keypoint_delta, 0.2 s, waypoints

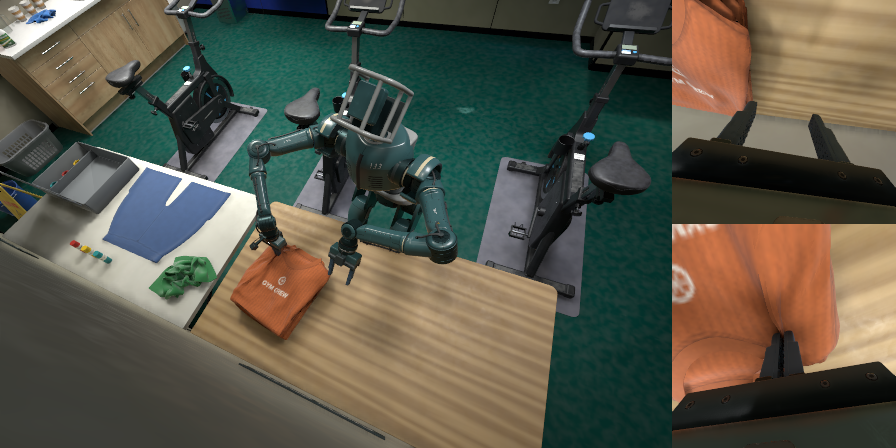R -416 1202 615, -7 99 -11, -82 1 57, 3. L -130 1096 444, -31 82 -48, 84 0 -55, 69. Base. Camera 2079, -11 85 52, 99 13 0

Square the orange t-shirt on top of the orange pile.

R500504501497500502505500497 L500500500 B500500500
